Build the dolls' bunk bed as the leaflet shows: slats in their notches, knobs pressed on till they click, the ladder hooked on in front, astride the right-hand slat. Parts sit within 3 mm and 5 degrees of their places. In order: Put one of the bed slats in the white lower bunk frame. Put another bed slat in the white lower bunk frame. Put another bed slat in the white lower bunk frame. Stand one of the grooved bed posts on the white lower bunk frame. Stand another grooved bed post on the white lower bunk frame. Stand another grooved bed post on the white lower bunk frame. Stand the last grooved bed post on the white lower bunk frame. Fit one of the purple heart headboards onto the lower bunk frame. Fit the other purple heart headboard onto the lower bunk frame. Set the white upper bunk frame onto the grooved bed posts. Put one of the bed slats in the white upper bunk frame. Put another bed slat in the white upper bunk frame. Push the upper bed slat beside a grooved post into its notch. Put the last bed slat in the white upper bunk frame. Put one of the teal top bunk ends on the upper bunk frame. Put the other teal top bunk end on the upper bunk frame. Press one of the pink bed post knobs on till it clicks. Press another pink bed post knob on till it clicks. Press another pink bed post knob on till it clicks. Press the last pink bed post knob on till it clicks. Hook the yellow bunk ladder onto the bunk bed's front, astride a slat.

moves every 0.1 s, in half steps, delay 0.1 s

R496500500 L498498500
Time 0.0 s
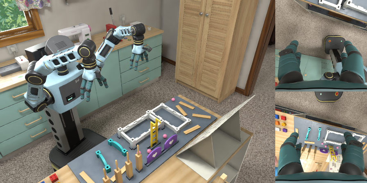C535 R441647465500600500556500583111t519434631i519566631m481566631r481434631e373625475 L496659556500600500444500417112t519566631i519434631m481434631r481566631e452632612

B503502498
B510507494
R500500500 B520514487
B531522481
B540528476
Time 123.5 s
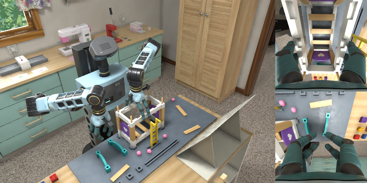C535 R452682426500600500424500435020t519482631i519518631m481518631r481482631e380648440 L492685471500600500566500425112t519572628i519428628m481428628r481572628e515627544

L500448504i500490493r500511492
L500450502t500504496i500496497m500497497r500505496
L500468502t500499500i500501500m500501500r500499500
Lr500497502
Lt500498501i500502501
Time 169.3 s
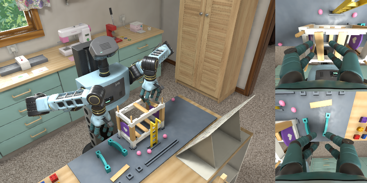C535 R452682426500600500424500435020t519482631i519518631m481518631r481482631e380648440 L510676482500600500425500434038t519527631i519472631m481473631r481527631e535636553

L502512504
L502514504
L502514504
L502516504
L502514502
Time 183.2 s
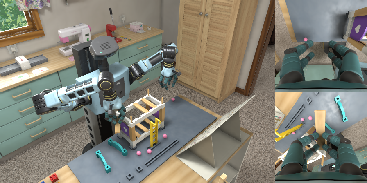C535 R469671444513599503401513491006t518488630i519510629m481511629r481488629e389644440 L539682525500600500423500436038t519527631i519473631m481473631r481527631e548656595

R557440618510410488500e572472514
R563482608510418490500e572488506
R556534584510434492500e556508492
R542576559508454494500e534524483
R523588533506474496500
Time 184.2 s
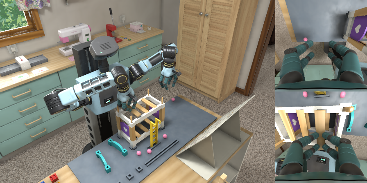C535 R482676468514597518426522436006t518487630i519510629m481511629r481488629e403643439 L539682525500600500423500436038t519527631i519473631m481473631r481527631e548656595

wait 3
R498500500
R496502500502502498500
R496506498502504496500
R496508498
R498508498500502498500
R500506496
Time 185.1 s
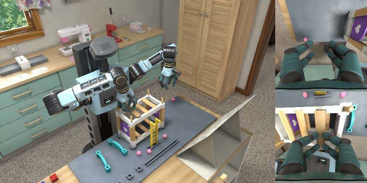C535 R481677468515597519426524437007t518487630i519510629m481511629r481488630e402644439 L539682525500600500423500436038t519527631i519473631m481473631r481527631e548656595

R502506498496500498500
R500506500492502494500
R498506502490502492500
R494506502
R494504502492502502500
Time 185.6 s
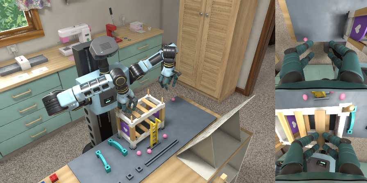C535 R482679467518597515426524437007t518487630i519510629m481511629r481488630e401644439 L539682525500600500423500436038t519527631i519473631m481473631r481527631e548656595

R496504504488500512500
R502504506481500521500
R506506508477500525500
R506506508477500523500
R502506506484500518500
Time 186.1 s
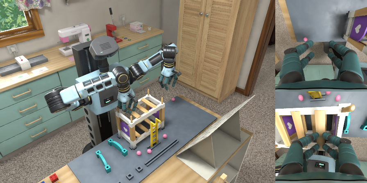C535 R482680468510599506424512436007t518487630i519510629m481511629r481488630e405642441 L539682525500600500423500436038t519527631i519473631m481473631r481527631e548656595

R500504504
hold
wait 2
R498500500t500512494
R498498500t500506497i500488494m500490495r500512494
Rt500495500i500504499m500504500r500497499
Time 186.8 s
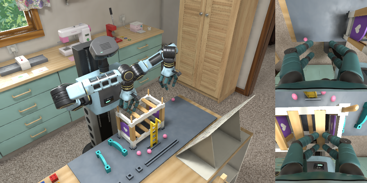C535 R482680468502600499424501435007t518487630i519510629m481511629r481488630e410639443 L539682525500600500423500436038t519527631i519473631m481473631r481527631e548656595

R498496500t500487501i500515501m500515502r500487501
R498480502t500485502i500518502m500517503r500484502
R498462500t500490501i500514502m500513502r500488502e502484514
R496446498i500506501
R490440492m500502500
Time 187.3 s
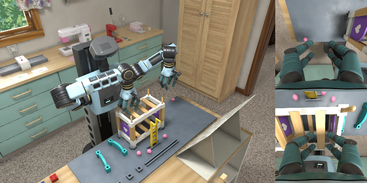C535 R482678468502600499424501435035t518474631i519525631m481525631r481475631e410639444 L539682525500600500423500436038t519527631i519473631m481473631r481527631e548656595

R475456471500502500500
R457474449500504500500
R436494420500508502500
R421510400500508502500
R411534385500510502500e411548464
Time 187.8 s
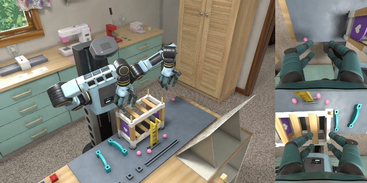C535 R477670461502600500423502437038t518473631i519527631m481527631r481473631e405638444 L539682525500600500423500436038t519527631i519473631m481473631r481527631e548656595

R407562381500510502500e403560465
R405590379500510504500e401572467
R405608381500508504500e403584471
R409620385500508504500e409586479
R415624394500508502500
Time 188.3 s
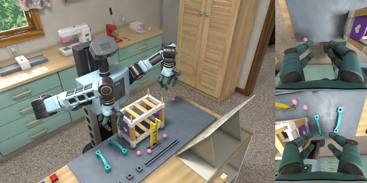C535 R460682438501600500418501442038t518473631i519527631m481527631r481473631e386651437 L539682525500600500423500436038t519527631i519473631m481473631r481527631e548656595

R432624418
R452616443498504502500
R473594469
R486568486
R496538496
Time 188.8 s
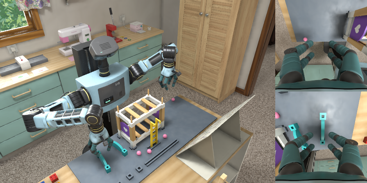C535 R447706422500600501416501445038t518473631i519527631m481527631r481473631e373665435 L539682525500600500423500436038t519527631i519473631m481473631r481527631e548656595

R498518500
hold
hold
hold
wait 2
R498514502t500504500i500495500m500495500r500505500
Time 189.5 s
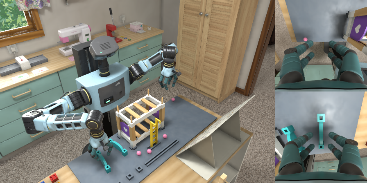C535 R447711421500600500416500445038t518473631i519527631m481527631r481473631e372667435 L539682525500600500423500436038t519527631i519473631m481473631r481527631e548656595

R498530502
R498546502500502500500t500504500i500495500m500495500r500505500
R498552502t500504500i500495500m500495500r500505500
R498548502t500504500i500495500m500495500r500505500
R498540502t500504500i500495500m500495500r500505500
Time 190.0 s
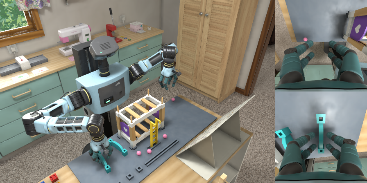C535 R447718421500600500416500446026t518478631i519520631m481521631r481479631e372669434 L539682525500600500423500436038t519527631i519473631m481473631r481527631e548656595

R498524500t500504500i500495500m500495500r500505500
Rt500504500i500495500m500495500r500505500
R500504502t500504500i500495500m500495500r500505500
Rt500504500i500495500m500495500r500505500
Rt500504500i500495500m500495500r500505500
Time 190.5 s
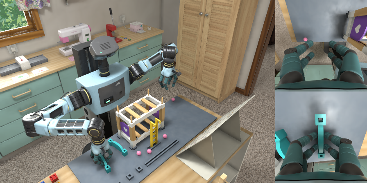C535 R447722421500600500416500446012t518484631i519513631m481513631r481486631e371671434 L539682525500600500423500436038t519527631i519473631m481473631r481527631e548656595

Rt500504500i500500499m500499500r500499500
Rt501500500i500498499m500498499r500502499
Rt500505498i500490496m500489496r500511496
Rt500510495i500481492m500481491r500519491
Rt500514493i500477488m500477488r500524488
Rt500513494i500479489
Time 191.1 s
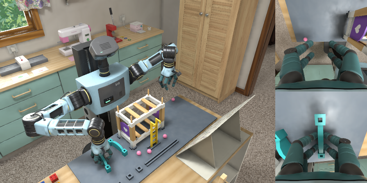C535 R447722422500600500416500446007t519487630i519511631m481511631r481488631e371671434 L539682525500600500423500436038t519527631i519473631m481473631r481527631e548656595

Ri500479489
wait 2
R500482502e502488502
R502462504
R510424514500498500500
R523388531500496500500
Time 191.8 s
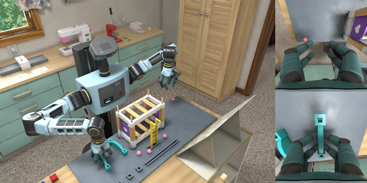C535 R447720422500600500416500446006t519488630i519510631m481511631r481489631e371669435 L539682525500600500423500436038t519527631i519473631m481473631r481527631e548656595

R541360551500494500500
R556346572500492500500e566418504
R566338584500490500500e580406510
R571336592500490500500e589402520
R573334594500488500500e597404529
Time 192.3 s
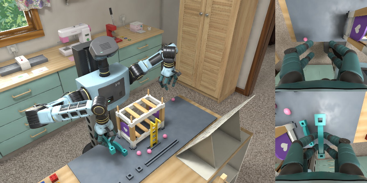C535 R455694431500600500418500443006t519488630i519510631m481511631r481489631e380657435 L539682525500600500423500436038t519527631i519473631m481473631r481527631e548656595

R573338596500488500500e603406541
R571356594502488500500e597408555
R569382592502490500500e588416562
R558430578502492500500e569440550
R544474561500494500500
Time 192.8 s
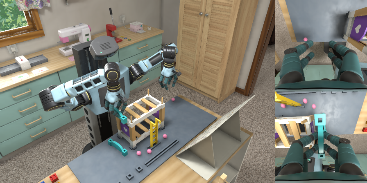C535 R469664449500600500422500437006t519488630i519510631m481511631r481489631e399639443 L539682525500600500423500436038t519527631i519473631m481473631r481527631e548656595

R527510537
R513524518
R504522508
hold
R498504502
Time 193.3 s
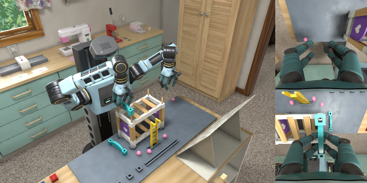C535 R476663457499600500424499435006t519488630i519510631m481511631r481489631e405635446 L539682525500600500423500436038t519527631i519473631m481473631r481527631e548656595

hold
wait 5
R498502500
R498504498500502502500
R498508498
R498510500
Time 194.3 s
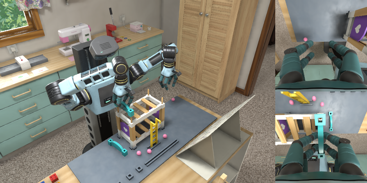C535 R476664457499600500424499435006t519488630i519510631m481511631r481489631e405635446 L539682525500600500423500436038t519527631i519473631m481473631r481527631e548656595

R498512500
R498514502
R498514500
R498514500
R498514500
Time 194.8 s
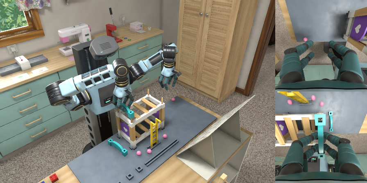C535 R476667457499600500424499436006t519488630i519510631m481511631r481489631e405636445 L539682525500600500423500436038t519527631i519473631m481473631r481527631e548656595

R498514502
R498516502
R498516502
R498516500
R496514500
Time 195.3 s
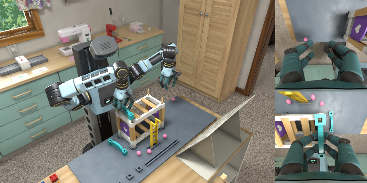C535 R476670457499600500424499435006t519488630i519510631m481511631r481489631e404637444 L539682525500600500423500436038t519527631i519473631m481473631r481527631e548656595

R496514500
R498514502
R498514502
R498514500
R498514500
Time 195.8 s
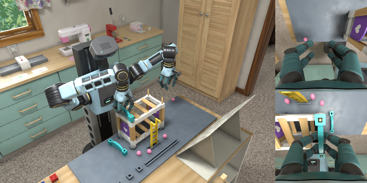C535 R476673457499600500424499436006t519488630i519510631m481511631r481489631e404638443 L539682525500600500423500436038t519527631i519473631m481473631r481527631e548656595

R498514500
hold
R498506502
hold
hold
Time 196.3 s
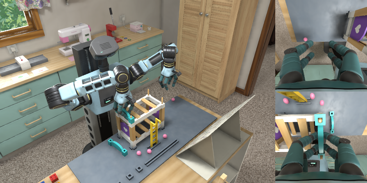C535 R476676457499600500424499436006t519488630i519510631m481511631r481489631e403639443 L539682525500600500423500436038t519527631i519473631m481473631r481527631e548656595

hold
R498498500t500508496i500485493m500483492r500516492
R498496500t500502499i500496498m500495498r500505498
Rt500499500i500501500m500501500r500499500
Rt500497500i500504500m500504500r500497500
R498488502t500497500r500497500
R498476502e502490510
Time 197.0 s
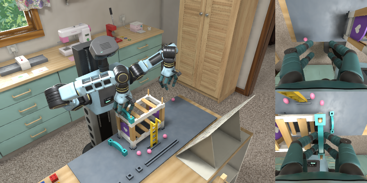C535 R476675457499600500424499436012t519485630i519513631m481514631r481486631e403639443 L539682525500600500423500436038t519527631i519473631m481473631r481527631e548656595

R498454500i500503500m500503500r500497500e504484516
R496440498i500503500e505480520
R488444492502498496500t500499501
R477458479504494492500
R455476457510488486500
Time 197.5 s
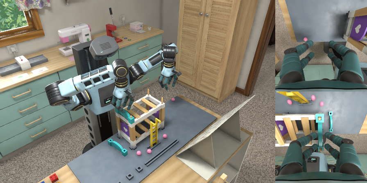C535 R475667456500600500424500435017t519483631i519517631m481517631r481483631e404636445 L539682525500600500423500436038t519527631i519473631m481473631r481527631e548656595

R438490438514482482500
R434506434516482482500
R442524442514484486500
R461560463508490490500
R481598479504494496500e455550477
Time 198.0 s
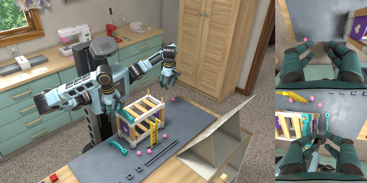C535 R465667445510599510432514428018t519483631i519517631m481517631r481483631e392644440 L539682525500600500423500436038t519527631i519473631m481473631r481527631e548656595

R492636492e461554477
R496660498e465556479
R496670502e471560479
R496664504e475556481
R496632504
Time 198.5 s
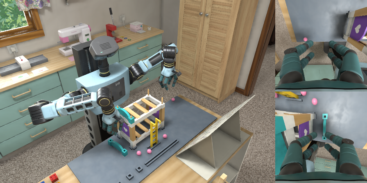C535 R464695443510599511433515427018t519483631i519517631m481517631r481483631e383655435 L539682525500600500423500436038t519527631i519473631m481473631r481527631e548656595

R498596504
R498556502
hold
hold
hold
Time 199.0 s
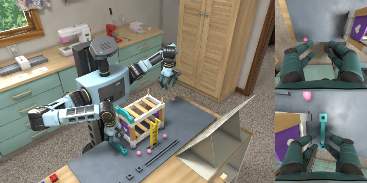C535 R463711444510599511433515427018t519483631i519517631m481517631r481483631e381661433 L539682525500600500423500436038t519527631i519473631m481473631r481527631e548656595

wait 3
R500514502
R500530502
R498546502
R498552500
R498548500
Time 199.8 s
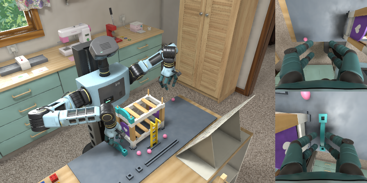C535 R463714444510599511433515427018t519483631i519517631m481517631r481483631e381662433 L539682525500600500423500436038t519527631i519473631m481473631r481527631e548656595

R498540500
R498526502
hold
hold
hold
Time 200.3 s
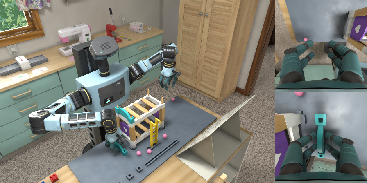C535 R463722443510599511433515427018t519483631i519517631m481517631r481483631e381665432 L539682525500600500423500436038t519527631i519473631m481473631r481527631e548656595

hold
R500498500t500505500i500496500m500495500r500505500
R500496500
Rt500505500i500496500m500495500r500505500
R500500502t500505500i500496500m500495500r500505500
Rt500501500i500499500m500498500r500501500
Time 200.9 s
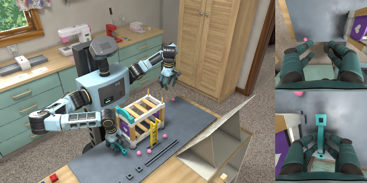C535 R463722443511599511433516427010t519487631i519514631m481513631r481487631e381665432 L539682525500600500423500436038t519527631i519473631m481473631r481527631e548656595

Rt500506498i500491497m500490496r500509496
R498500500t500511494i500483492m500482491r500518491
Rt500515493i500478489m500477488r500522488
Rt500513493
hold
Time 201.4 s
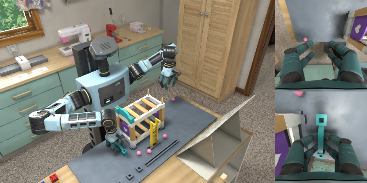C535 R463722443510599511433515427006t519490630i519512631m481512631r481489631e381665432 L539682525500600500423500436038t519527631i519473631m481473631r481527631e548656595

Rr500520490
hold
R498490502
R498472502
R498438502e500476508
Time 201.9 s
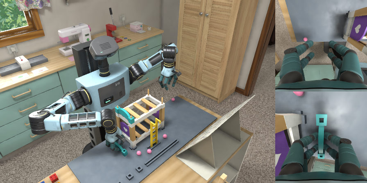C535 R463722443510599511433515427006t519490630i519512631m481512631r481489630e381665432 L539682525500600500423500436038t519527631i519473631m481473631r481527631e548656595

R498396500
R500360500
R500334502
R500322502e523438521
R500316504e531432523
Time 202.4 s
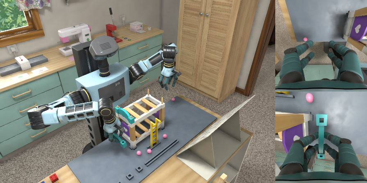C535 R463702443511599511433516427006t519490630i519512631m481512631r481489630e382659434 L539682525500600500423500436038t519527631i519473631m481473631r481527631e548656595

R512316514e547424529
R529318533500502500500e571416536
R558336560500502502500e597410545
R592364589498504502500e620412557
R617408611498506504500e634422566
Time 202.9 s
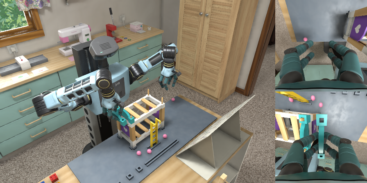C535 R467666447511599511433516428006t519490630i519512631m481512631r481489630e392644440 L539682525500600500423500436038t519527631i519473631m481473631r481527631e548656595

R631452626496506504500e638440572
R636486632496508502500t500511495i500478489m500477488e636458576
R638510632496508502500e636474580
R636524630e636488588
R637532628498506500500e635502596
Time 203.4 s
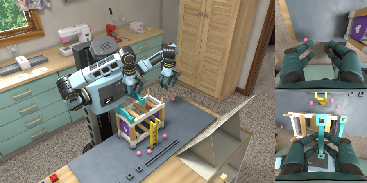C535 R492655469508599509429512430006t519490630i519512631m481512631r481489630e418632454 L539682525500600500423500436038t519527631i519473631m481473631r481527631e548656595

R623536617498506500500
R599536597498506500500
R568532568
R539524539
R517516518
